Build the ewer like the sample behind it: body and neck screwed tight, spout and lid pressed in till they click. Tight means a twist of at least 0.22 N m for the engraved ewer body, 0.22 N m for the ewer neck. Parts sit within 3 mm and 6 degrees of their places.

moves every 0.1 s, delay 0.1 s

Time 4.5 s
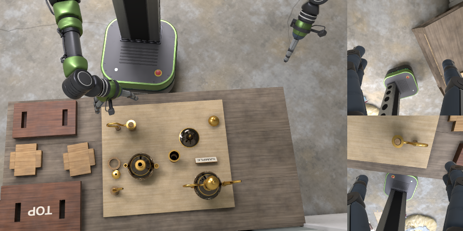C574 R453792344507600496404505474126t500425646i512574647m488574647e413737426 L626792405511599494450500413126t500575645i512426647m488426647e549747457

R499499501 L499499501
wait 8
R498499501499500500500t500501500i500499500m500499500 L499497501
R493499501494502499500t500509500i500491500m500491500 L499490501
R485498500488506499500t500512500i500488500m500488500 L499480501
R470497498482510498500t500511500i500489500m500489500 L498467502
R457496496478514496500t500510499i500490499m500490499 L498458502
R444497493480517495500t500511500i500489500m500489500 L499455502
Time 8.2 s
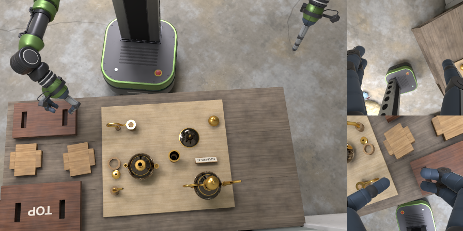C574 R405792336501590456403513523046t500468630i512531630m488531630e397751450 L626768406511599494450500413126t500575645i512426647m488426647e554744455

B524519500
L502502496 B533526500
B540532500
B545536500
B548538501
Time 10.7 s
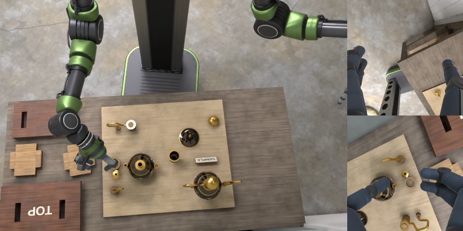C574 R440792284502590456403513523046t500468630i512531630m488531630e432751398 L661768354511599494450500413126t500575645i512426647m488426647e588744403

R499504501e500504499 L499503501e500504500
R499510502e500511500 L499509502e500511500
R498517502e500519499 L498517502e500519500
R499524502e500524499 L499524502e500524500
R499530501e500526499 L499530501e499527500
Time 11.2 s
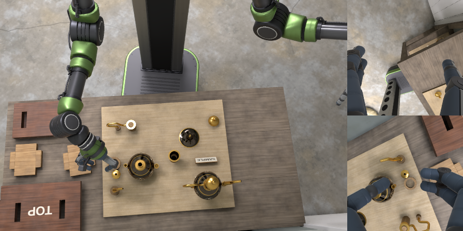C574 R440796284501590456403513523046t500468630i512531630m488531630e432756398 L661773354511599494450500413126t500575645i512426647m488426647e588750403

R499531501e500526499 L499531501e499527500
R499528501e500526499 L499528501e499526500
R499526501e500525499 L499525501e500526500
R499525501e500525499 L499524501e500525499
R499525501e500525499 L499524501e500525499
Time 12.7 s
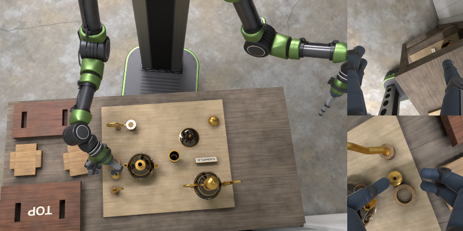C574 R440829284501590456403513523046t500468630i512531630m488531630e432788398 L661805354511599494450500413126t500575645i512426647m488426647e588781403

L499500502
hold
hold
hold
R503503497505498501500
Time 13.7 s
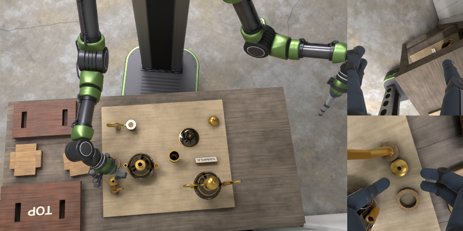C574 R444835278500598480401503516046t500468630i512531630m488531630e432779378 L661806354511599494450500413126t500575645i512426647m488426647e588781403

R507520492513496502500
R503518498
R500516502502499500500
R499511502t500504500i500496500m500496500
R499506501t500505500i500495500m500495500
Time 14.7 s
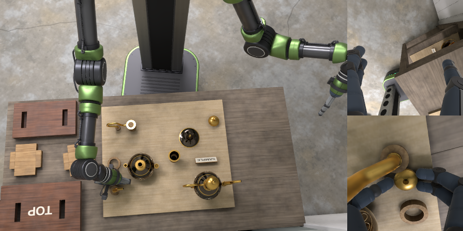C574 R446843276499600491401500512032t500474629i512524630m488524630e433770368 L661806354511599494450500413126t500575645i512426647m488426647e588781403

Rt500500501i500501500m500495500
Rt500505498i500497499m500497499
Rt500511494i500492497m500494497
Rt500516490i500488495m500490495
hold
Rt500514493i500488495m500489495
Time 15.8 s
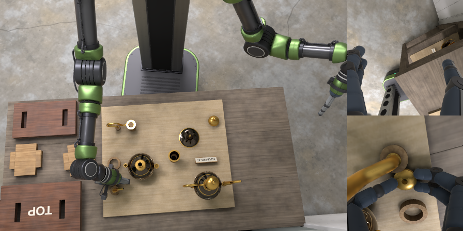C574 R446842276499600491401500512023t500480627i512521630m488520630e433771368 L661806354511599494450500413126t500575645i512426647m488426647e588781403

R505462515496500497500
R512450522493500495500
R521445531489499493500t500512494
R531446536486499491500
R542455540485499491500
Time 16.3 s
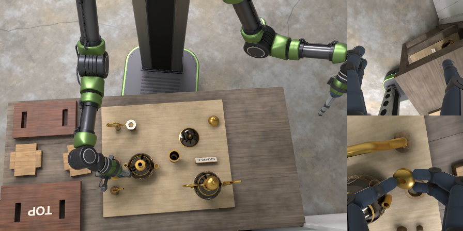C574 R451825284505598481401507511022t500479628i512519629m488518629e434782385 L661806354511599494450500413126t500575645i512426647m488426647e588781403

R551466541485499492500
R559479540487499494500
R563489539490499496500
R565498537494499497500
R566505536
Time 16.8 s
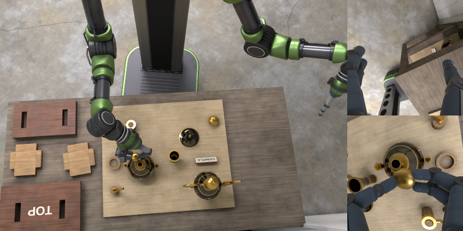C574 R476813300514592463402518507022t500479628i512519629m488518630e440790405 L661806354511599494450500413126t500575645i512426647m488426647e588781403

R566511534502499499500
R565515532506498499500
R565519530512497498500
R563520529516497496500
R556518525518497495500
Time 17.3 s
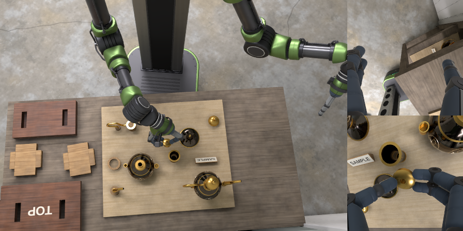C574 R503818312515593468402518506022t500479628i512519629m488518630e444791408 L661806354511599494450500413126t500575645i512426647m488426647e588781403

R546516522518497494500
R532513515515497494500
R520510511510498495500
R510506506506499497500
hold
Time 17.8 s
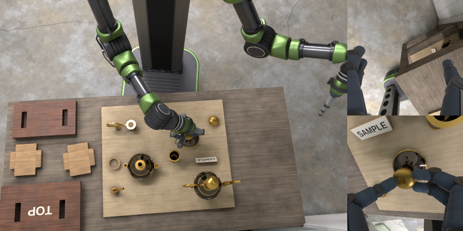C574 R523826321524597492403525508022t500479628i512519629m488518630e451788401 L661806354511599494450500413126t500575645i512426647m488426647e588781403

hold
R499499501500500499500
hold
hold
hold
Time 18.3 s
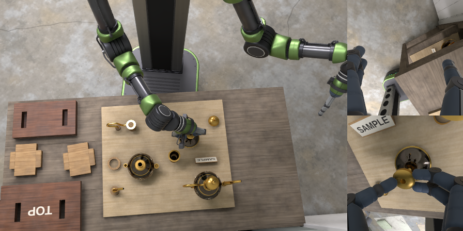C574 R524826321525597494404526508022t500479628i512519629m488518630e451788401 L661806354511599494450500413126t500575645i512426647m488426647e588781403

R499500501501500500500
R499502501502500500500
R498503501503500500500
R498505501503500500500
R498505501
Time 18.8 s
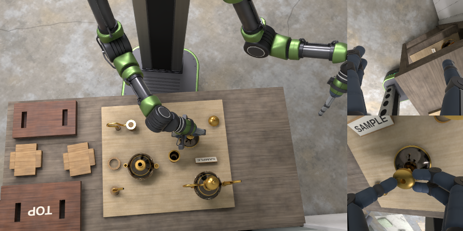C574 R524828321525597497404526509022t500479628i512519629m488518630e451787400 L661806354511599494450500413126t500575645i512426647m488426647e588781403

R499506501
R499505501
R499505502
R499505502
R499507501
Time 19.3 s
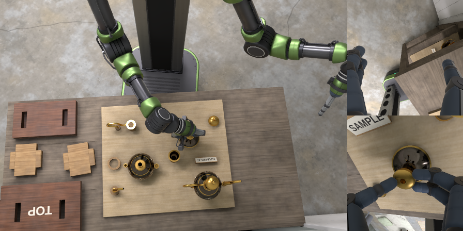C574 R524831321525597498404525509022t500479628i512519629m488518629e451787400 L661806354511599494450500413126t500575645i512426647m488426647e588781403

R499506501
R499506501
R499505501
R499505501
hold
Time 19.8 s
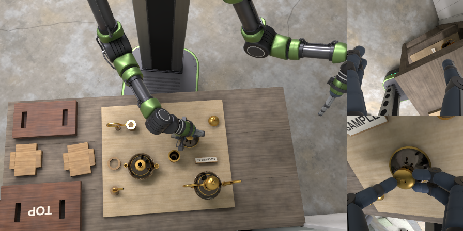C574 R524834321525597498404525509022t500479628i512519629m488518629e451788400 L661806354511599494450500413126t500575645i512426647m488426647e588781403

hold
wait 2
R497499504
R495499507
R492499512
R489499516
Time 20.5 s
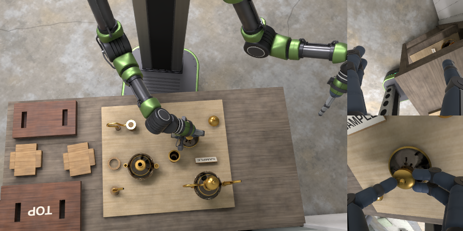C574 R523834323525597497404525509022t500479628i512519629m488518629e450788402 L661806354511599494450500413126t500575645i512426647m488426647e588781403

R486499521
R483499524
R482499526
R482499525
R485499523
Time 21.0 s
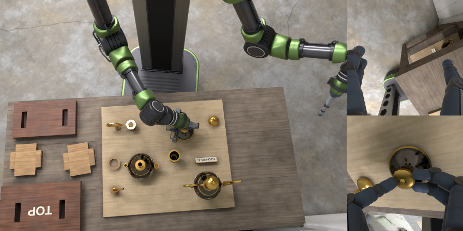C574 R517834331525597497404526509022t500479628i512519629m488518629e446791410 L661806354511599494450500413126t500575645i512426647m488426647e588781403

R487499519
R490499514
R493499510
R496499506
hold
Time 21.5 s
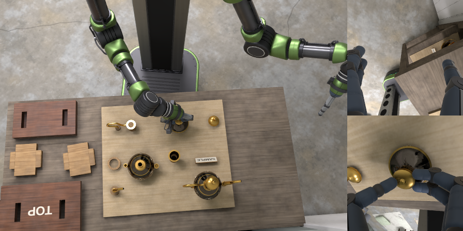C574 R513834338525597497404526509022t500479628i512519629m488518629e441792418 L661806354511599494450500413126t500575645i512426647m488426647e588781403

hold
hold
Rt500510495i500492497
Rt500504503i500498504m500497502
Rt500486516i500517516m500517516
Rt500461519i500541519m500542519
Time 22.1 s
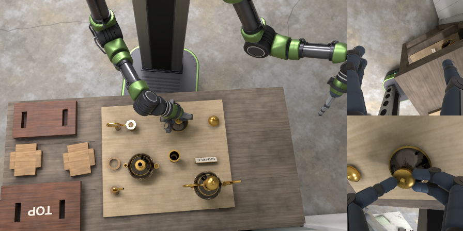C574 R512834339526597497404526509024t500479633i512521635m488519634e441793418 L661806354511599494450500413126t500575645i512426647m488426647e588781403

Rt500447513i500551512m500552513
Ri500536503m500538503
Rm500518498
Rt500492498i500508498m500509498
hold
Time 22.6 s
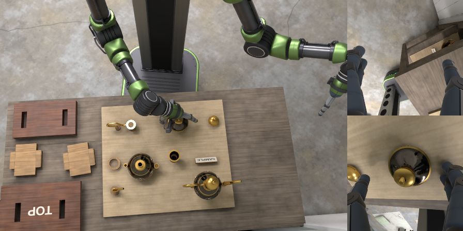C574 R512834339525597498404525509125t500427646i512569648m488570648e441793418 L661806354511599494450500413126t500575645i512426647m488426647e588781403

R499498501t500501499i500500499m500500499
R497492499498501501500t500506502i500495501m500495501
R495486495495504502500t500502500i500498500m500498500
R487481485488509504500t500508503i500494502m500494502
R479479475482514504500t500499499i500502500m500501500
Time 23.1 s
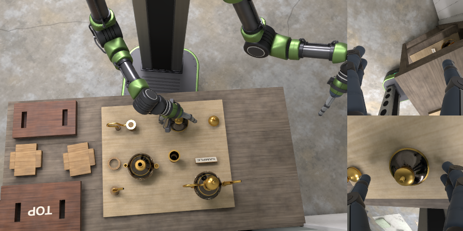C574 R510830336523597491404524512122t500430647i512569647m488570647e441793419 L661806354511599494450500413126t500575645i512426647m488426647e588781403

R470477464481518501500i500502499m500501499
R465476457484520498500
R462476452489520495500
R461477450495519494500
R461478449500519495500
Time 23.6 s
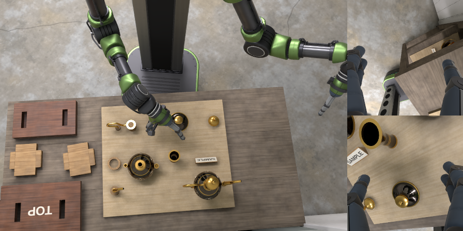C574 R497821320518592466409529531125t500428646i512571646m488570647e439793422 L661806354511599494450500413126t500575645i512426647m488426647e588781403

R462478449504519500500
R463479450506521508500
R465480452507522516500
R471484461505520521500
R479488471503516522500
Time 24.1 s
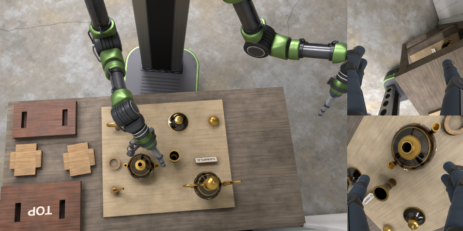C574 R479812296496596471422516561125t500428646i512571646m488570646e444789402 L661806354511599494450500413126t500575645i512426647m488426647e588781403

R487492482501512519500
R492494489500508514500
R495497495499504508500
R497498498499502504500
hold
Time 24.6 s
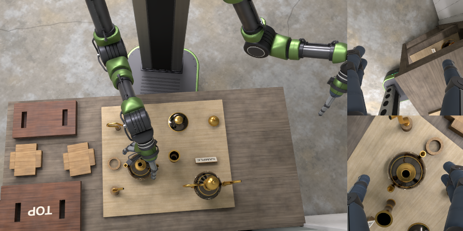C574 R475810290474593474429500570125t500428646i512571646m488570646e448786395 L661806354511599494450500413126t500575645i512426647m488426647e588781403

hold
hold
R499511501
R499522501
R499535501
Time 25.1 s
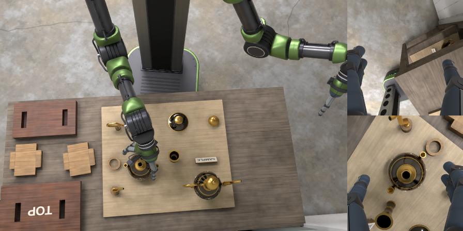C574 R475813290474593474429500570125t500428646i512571646m488570646e448786395 L661806354511599494450500413126t500575645i512426647m488426647e588781403

R499540501
R499540501
R499534501
R500524501
R500516501t500504500i500495500m500495500
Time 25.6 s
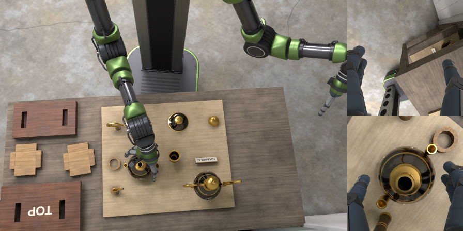C574 R475828290474593474429500570125t500428646i512571646m488570646e447787398 L661806354511599494450500413126t500575645i512426647m488426647e588781403

R499508501500500500500i500494500
R499503501t500504500m500495500
Rt500504500i500495500m500495500
Rt500504500i500495500m500495500
Rt500504500i500495500m500495500
Rt500504500i500495500m500495500
Rt500504499i500500501m500495500
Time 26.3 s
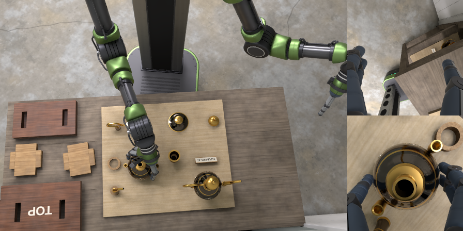C574 R475831290474593474429500570107t500437646i512561646m488560647e447787398 L661806354511599494450500413126t500575645i512426647m488426647e588781403

Rt500504499i500501500m500499500
Rt500504500
Rt500516502i500486501m500486501
Rt500533500i500471501m500471500
Rt500547494i500460498m500459497
hold
Rt500547492i500460497m500459496
Rm500458496
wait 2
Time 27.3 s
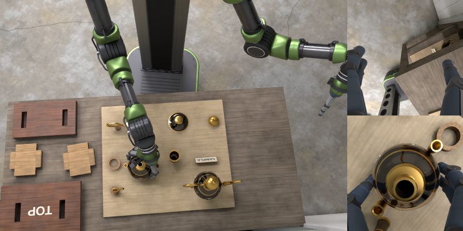C574 R475831290474593474429500570098t500444645i512559647m488558646e447787398 L661806354511599494450500413126t500575645i512426647m488426647e588781403

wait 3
R499498501
hold
hold
R500490504499498497500
R503481507499496494500
R508474515498491487500
R515470525496486481500
R522470537495480478500
R528471545494477480500
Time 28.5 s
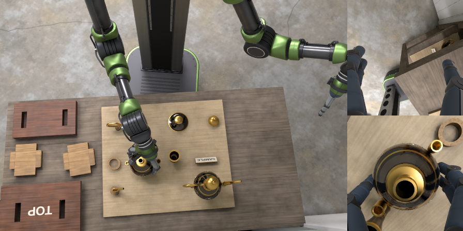C574 R478825294489595470423511563098t500444645i512560647m488558646e444789403 L661806354511599494450500413126t500575645i512426647m488426647e588781403

R532474549494477486500
R535477550495478493500
R538481551496478501500
R539484552497479507500
R539488553497480514500
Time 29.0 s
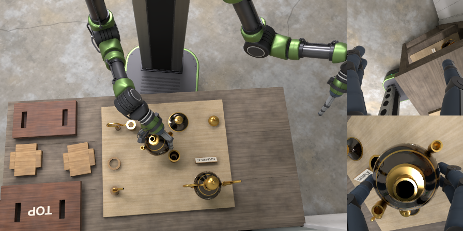C574 R495814316517592464409528530098t500444645i512560647m488558646e439793420 L661806354511599494450500413126t500575645i512426647m488426647e588781403

R539491552497481518500
R535496547498483518500
R529500540498485517500
R520505528499489512500
R512507518499493508500
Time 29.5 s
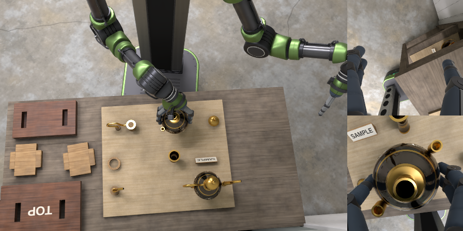C574 R510813334504593463400507506098t500444645i512560647m488558646e442793421 L661806354511599494450500413126t500575645i512426647m488426647e588781403

R505505509
hold
hold
R499498502
hold
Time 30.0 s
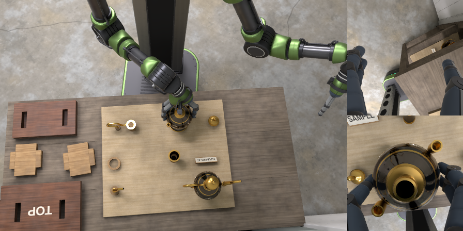C574 R513816339499593463400499500098t500444645i512560647m488558646e442793421 L661806354511599494450500413126t500575645i512426647m488426647e588781403

hold
hold
hold
R499498501
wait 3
R500499502
R500501502
R500503502
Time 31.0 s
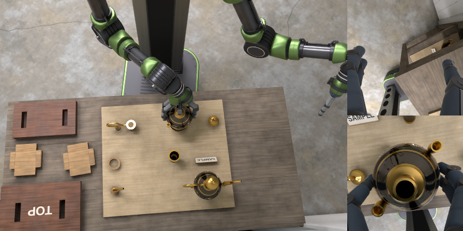C574 R513816339500593463400500500098t500444645i512560647m488558646e442793421 L661806354511599494450500413126t500575645i512426647m488426647e588781403

R499505501
R499505501
R499505501
R499503502
R499502502
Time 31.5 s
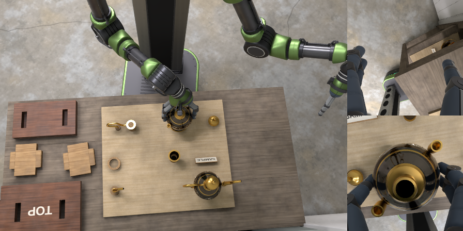C574 R513819339500593463400499500098t500444645i512560647m488558646e442793422 L661806354511599494450500413126t500575645i512426647m488426647e588781403

hold
hold
R499499501500504500500
R500499501500510500500
R500499501500517499500
R500499501500522499500
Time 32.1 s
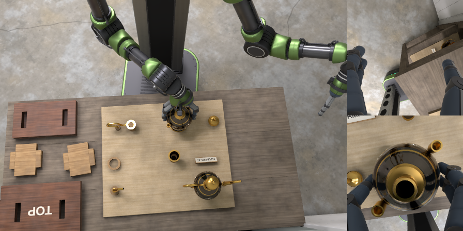C574 R513820339497593463400499504098t500444645i512559647m488558646e442793422 L661806354511599494450500413126t500575645i512426647m488426647e588781403

R500499501500525500500
R500499501500526500500
R500499501500525499500
R500499501500523499500
R500499501500518500500
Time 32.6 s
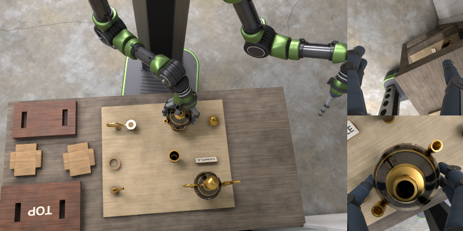C574 R513820338485593467408499540098t500444645i512559647m488558646e445793421 L661806354511599494450500413126t500575645i512426647m488426647e588781403

R500499501499514500500
hold
R500499501499504499500
hold
hold
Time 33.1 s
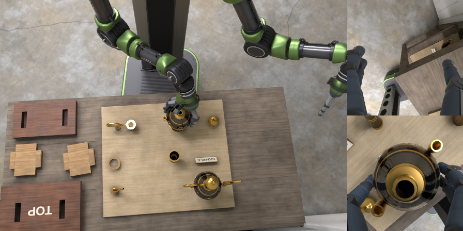C574 R513820338479593470418499557098t500444645i512560646m488558646e447792419 L661806354511599494450500413126t500575645i512426647m488426647e588781403

hold
R499497501500500500500
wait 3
R499500501t500529499i500476501m500475500
Rt500505501i500496501m500496501
Rt500499500i500501500m500501500
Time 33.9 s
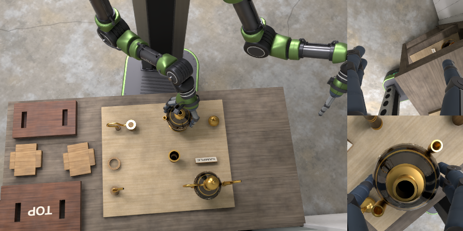C574 R513820338478593470418499557098t500444645i512560646m488558646e448792419 L661806354511599494450500413126t500575645i512426647m488426647e588781403

Rt500498500i500502500m500502500
R499501501t500497500i500503500m500503500
Rt500492500i500505500m500505500
Rt500484500i500512500m500513500
Ri500510500
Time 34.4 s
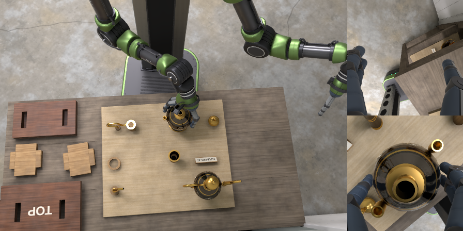C574 R513820338478593470418499557112t500436645i512566646m488564646e447792419 L661806354511599494450500413126t500575645i512426647m488426647e588781403

Rt500491500
hold
Rt500500501
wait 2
R499498501
hold
